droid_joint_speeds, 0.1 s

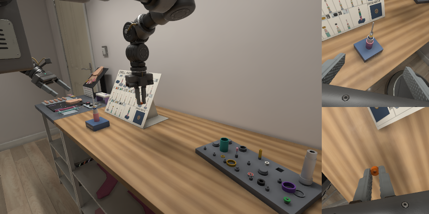R joints 90 38 -108 99 -72 -3 109, 514 -293 170, -1 0 -100, 66 -75 -1, 14. L joints 91 41 -123 102 -13 11 72, 542 129 210, 13 -72 -68, -98 -18 0, 110. Torso joints 857. Camera -221 -543 390, 93 21 -31, 20 -98 -5

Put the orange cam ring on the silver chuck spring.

[0.09, -0.58, -0.10, -0.23, 0.08, 0.15, 0.68, 0.90, -0.02, -0.01, 0.00, -0.01, 0.01, -0.01, -0.01, 0.00, 0.012]
